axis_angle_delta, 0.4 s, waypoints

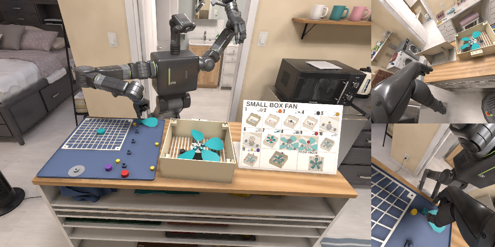R 251 -303 62, 0 0 -100, -91 40 0, 11, tips 15 28 124, 15 65 126, 6 43 74, -10 40 66, -21 40 59. L 259 237 442, 0 0 -100, -100 0 0, 96, tips 15 12 123, 21 -106 124, 4 -106 125, -13 -107 122, -28 -104 102. Base. Camera 1227 -461 640, -76 35 -55, 39 92 3

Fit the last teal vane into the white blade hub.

right position: -0.1 -0.3 -2.9; gripper: 1.2; thumb: 0.0 -0.1 0.0; index: 0.0 0.0 0.0; middle: 0.0 0.0 -0.1; ring: 0.0 0.1 -0.1; little: 0.0 0.0 -0.1
left position: 0.0 0.0 0.0
base: 0.0 0.0 0.0
